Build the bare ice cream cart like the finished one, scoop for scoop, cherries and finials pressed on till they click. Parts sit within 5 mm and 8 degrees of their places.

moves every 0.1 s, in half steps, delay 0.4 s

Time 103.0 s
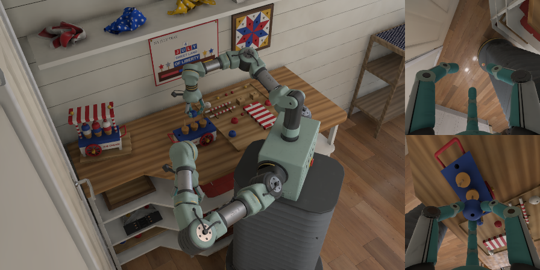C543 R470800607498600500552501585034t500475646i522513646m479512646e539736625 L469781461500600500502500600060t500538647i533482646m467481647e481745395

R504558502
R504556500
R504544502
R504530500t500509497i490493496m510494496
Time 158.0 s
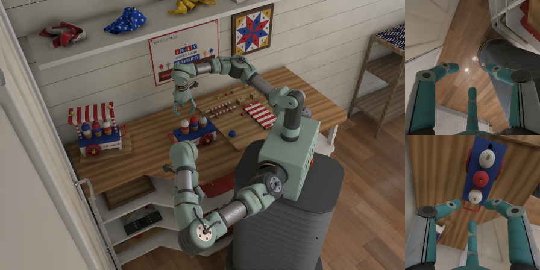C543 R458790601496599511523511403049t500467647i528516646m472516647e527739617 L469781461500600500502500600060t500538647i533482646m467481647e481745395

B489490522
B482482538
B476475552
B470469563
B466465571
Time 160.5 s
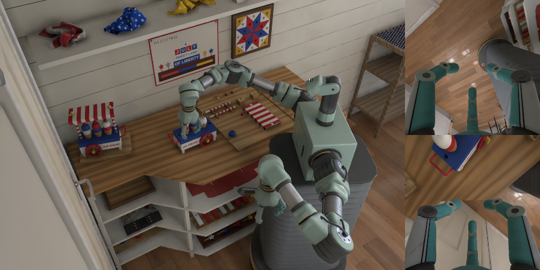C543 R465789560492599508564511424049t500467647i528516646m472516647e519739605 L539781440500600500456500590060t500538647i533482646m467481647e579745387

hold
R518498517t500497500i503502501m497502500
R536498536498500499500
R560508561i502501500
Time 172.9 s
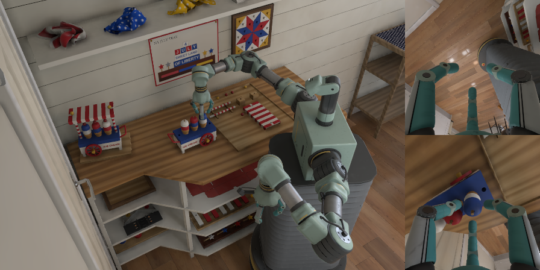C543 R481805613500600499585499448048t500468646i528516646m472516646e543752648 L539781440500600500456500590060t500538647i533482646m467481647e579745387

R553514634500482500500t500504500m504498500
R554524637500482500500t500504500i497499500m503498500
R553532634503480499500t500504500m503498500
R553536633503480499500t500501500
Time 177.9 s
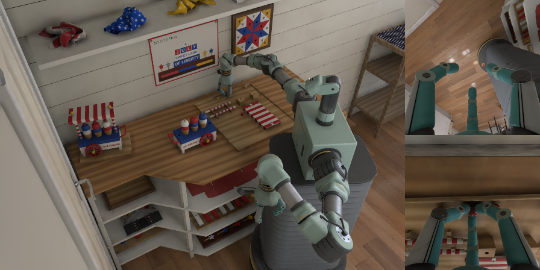C543 R517846706501600499600499497013t500486646i512507646m487507646e573771667 L539781441500600500456500590060t500538647i533482646m467481647e579745387

hold
R503496497
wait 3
R502474496
R501448494e505478503 Le497500501
R495418482
R486396463
R476390438
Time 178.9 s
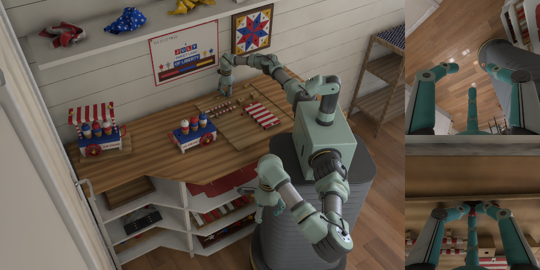C543 R517846705501600499600499497013t500486646i512507646m487507646e574771667 L539781441500600500456500590060t500538647i533482646m467481647e579745387

R463394417
R456404400
R450414389
R446424383
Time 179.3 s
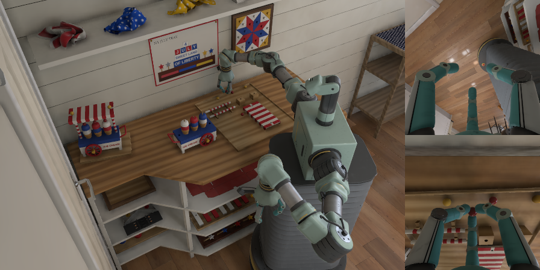C543 R516837704501600499600499497013t500486646i512507646m487507646e576767668 L539781441500600500456500590060t500538647i533482646m467481647e579745387

R444430377
R443438375
R442442372499500502500
R442446372m516493491e445460472
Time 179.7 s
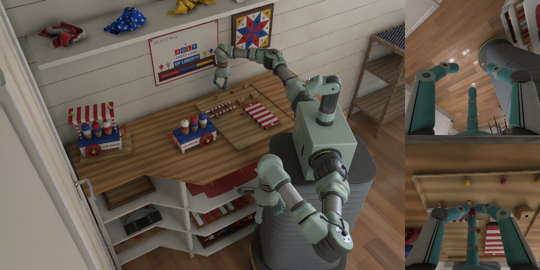C543 R510822690501600499600499497013t500486646i512507646m487507646e576763668 L539781441500600500456500590060t500538647i533482646m467481647e579745387

R442450372e440460468
R440452371
R441456369
R440458369500500500500
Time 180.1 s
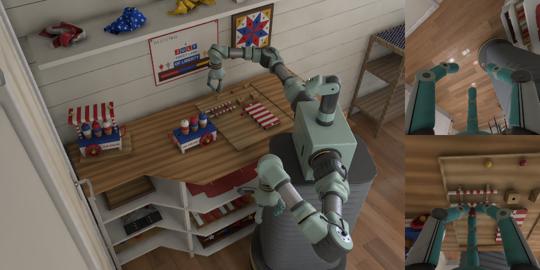C543 R501812672501600500600499497013t500486646i512507646m487507646e571758665 L539781441500600500456500590060t500538647i533482646m467481647e579745387

R440460369
R440462369
R442466368
R441468369
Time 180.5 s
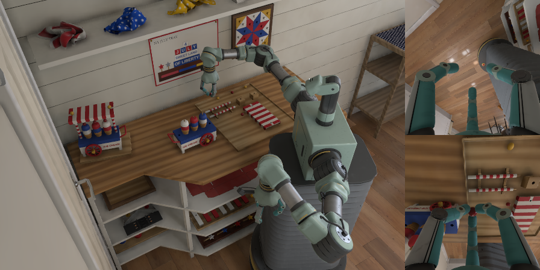C543 R491805652500600500600500497013t500486646i512507646m487507646e561752660 L539781441500600500456500590060t500538647i533482646m467481647e579745387

R442472372
R448478384
R454484399
R465490422
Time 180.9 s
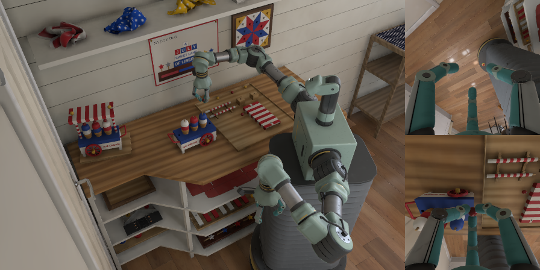C543 R482800632500600500600500497013t500486646i512507646m487507646e549748652 L539781440500600500456500590060t500538647i533482646m467481647e579745387

R477496445
R488498468
R496498485499500502500
R500498496
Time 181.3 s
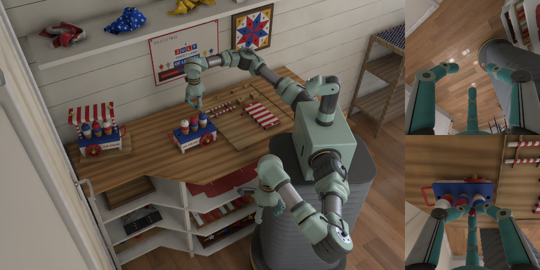C543 R473796614500600500600500497013t500486646i512507646m487507646e538745641 L539781440500600500456500590060t500538647i533482646m467481647e579745387

hold
hold
hold
hold
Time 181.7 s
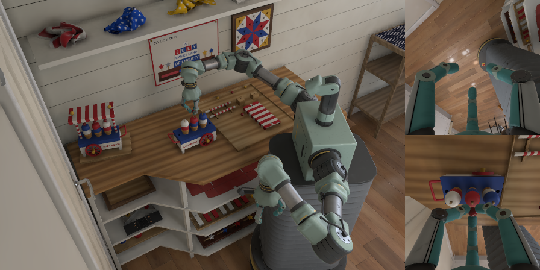C543 R470796607500600500600500497013t500486646i512507646m487507646e534744636 L539781440500600500456500590060t500538647i533482646m467481647e579745387

R504498502
R503500503
hold
hold
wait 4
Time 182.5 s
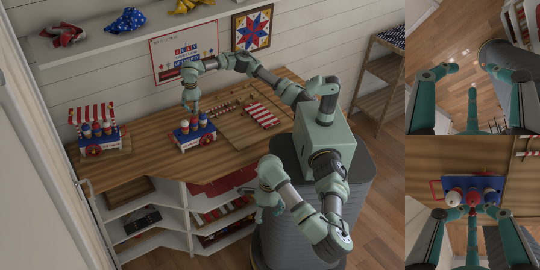C543 R470796607500600499600500497013t500486646i512507646m487507646e534744636 L539781440500600500456500590060t500538647i533482646m467481647e579745387

hold
R504512502
R504524502503500499500
R504530502
R502526501
R502520501
R503516499
R504516500
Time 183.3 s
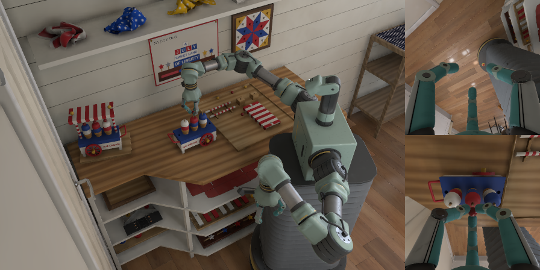C543 R470798607500600500600500497013t500486646i512507646m487507646e534745637 L539781440500600500456500590060t500538647i533482646m467481647e579745387

R504514500
hold
hold
hold
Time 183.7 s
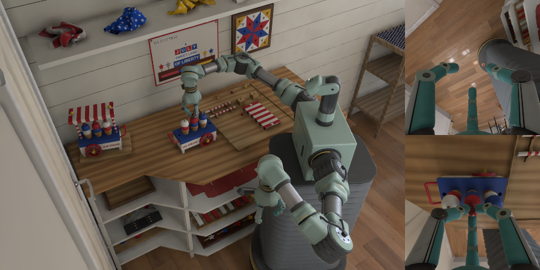C543 R470802607500600501600500497013t500486646i512507646m487507646e534747637 L539781440500600500456500590060t500538647i533482646m467481647e579745387

R502498501
hold
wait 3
Ri486491492m516491491
hold
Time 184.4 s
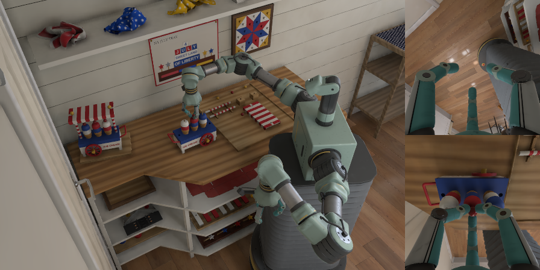C543 R470804607500600501600500497013t500486646i512507646m487507646e534748637 L539781440500600500456500590060t500538647i533482646m467481647e579745387

hold
R502502501t500518490i477487484m524487483
R502508501t500524485i470483476m531483475
R502514501t500524485i469482476
R504518502t500524485
R504522502
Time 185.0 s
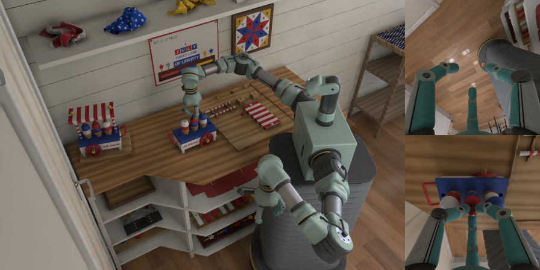C543 R470804607500600501600500497013t500486646i513507646m487507646e533748637 L539781440500600500456500590060t500538647i533482646m467481647e579745387

R503528503i469483476
R501532503
R503534503i468483475m530483477
hold
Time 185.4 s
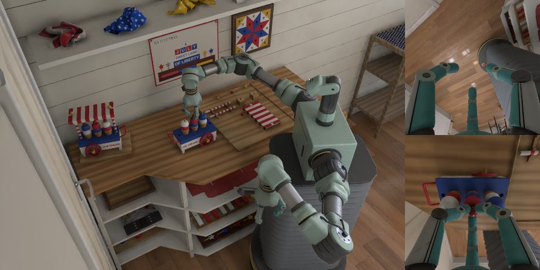C543 R470804607500600501600500497011t500487645i512506646m488507645e533749637 L539781440500600500456500590060t500538647i533482646m467481647e579745387

hold
hold
hold
R503532503
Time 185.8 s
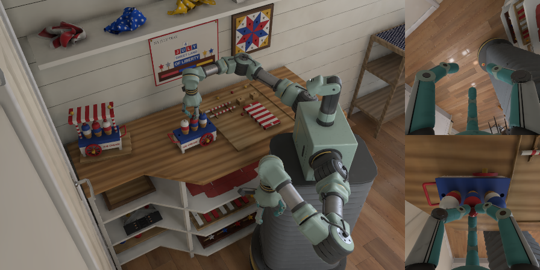C543 R470805607499600500600501497011t500487645i513506646m488507645e533750638 L539781440500600500456500590060t500538647i533482646m467481647e579745387

hold
Rt500523486i470483477m529484478
R502522505t500519489i474486482m524486483
R502510505t500516492i478488486m521488487
R503500503t500514493i480489488m518490489
R503492503t500512494i482490490m517491491
R505486503t500512494i483491490m516491491
R505484503t500511495i484491491m515492492
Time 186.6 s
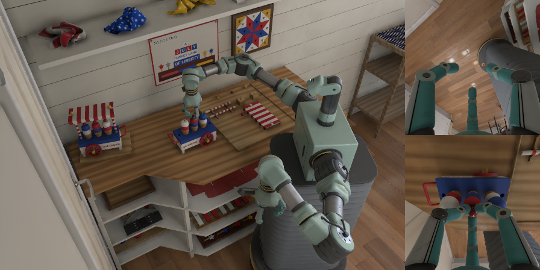C543 R470805607499600501600501497012t500487645i513506645m487507645e533750637 L539781440500600500456500590060t500538647i533482646m467481647e579745387

Ri485492491
Rt500510495i485492492m514492492
Ri486492492
Rm514493493
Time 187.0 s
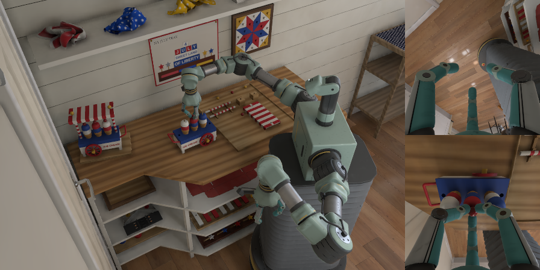C543 R469804607500600501600500497012t500486646i513507646m487507646e533749637 L538781440500600500456500590060t500538647i533482646m467481647e579745387

hold
hold
hold
hold
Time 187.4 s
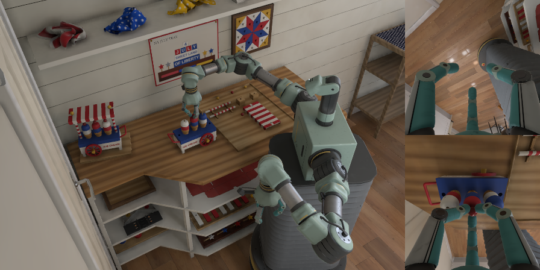C543 R470803607500600501600500497013t500486646i513507646m487507646e534748637 L539781440500600500456500590060t500538647i533482646m467481647e579745387

hold
Ri487492492
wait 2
R502504501
R502508501t500507497i490494495m510495495
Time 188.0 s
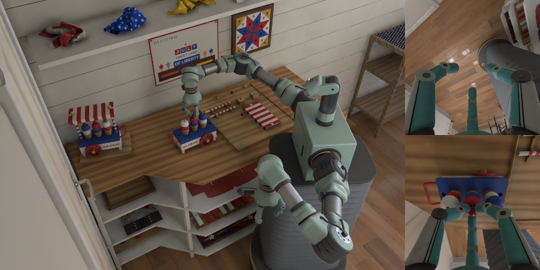C543 R470803607500600501600500497013t500486646i513507646m487507646e534748637 L539781440500600500456500590060t500538647i533482646m467481647e579745387

R504508502t500502499i496498498m504498498
R504504502t500499500i501500500m499500500
Rt500498500i502501500m498501500
Rt500497500i503502500m497502500
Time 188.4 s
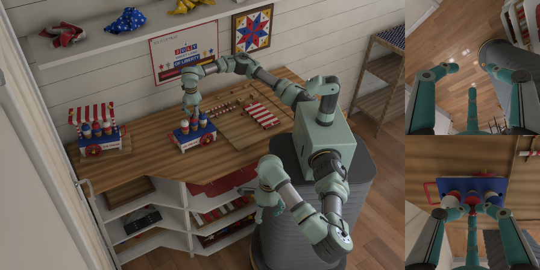C543 R470803607500600501600500497013t500486646i513507646m487507646e534748637 L539781440500600500456500590060t500538647i533482646m467481647e579745387

Rt500496500i503502500m497502500
Rt500495500i504503500m496503500
Rt500496500
Rt500497500
R503498499
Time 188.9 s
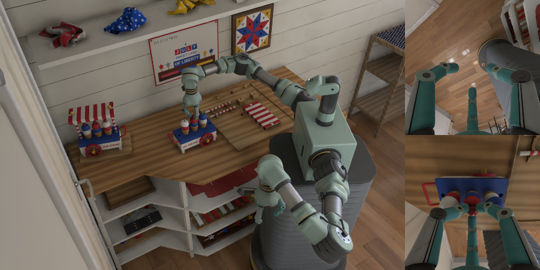C543 R470804607500600501600500497018t500483646i515508647m485508646e534749637 L539781440500600500456500590060t500538647i533482646m467481647e579745387

hold
hold
hold
R502476501
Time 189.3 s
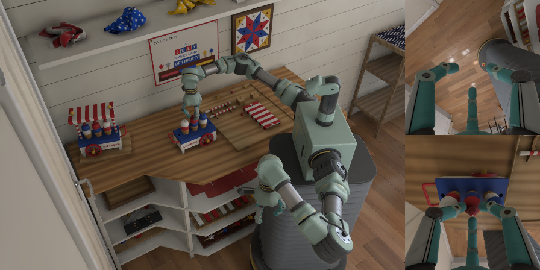C543 R470804607500600501600500497028t500478646i519511647m481511646e534749637 L539781440500600500456500590060t500538647i533482646m467481647e579745387

R503456503500502500500
R508446512499506502500
R517450525500516500500t500499500i501501500m499501500
R535470558500530500500
R550490587500546500500
R564508613500560500500
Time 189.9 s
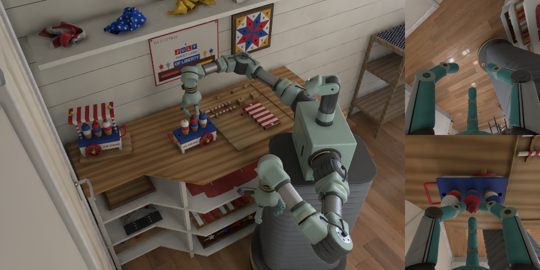C543 R470801607500600501600500497028t500478646i519511647m481511646e534748637 L539781440500600500456500590060t500538647i533482646m467481647e579745387

R570518625500566500500
R574524631500570500500
R574528631500570500500
R575530629500572500500
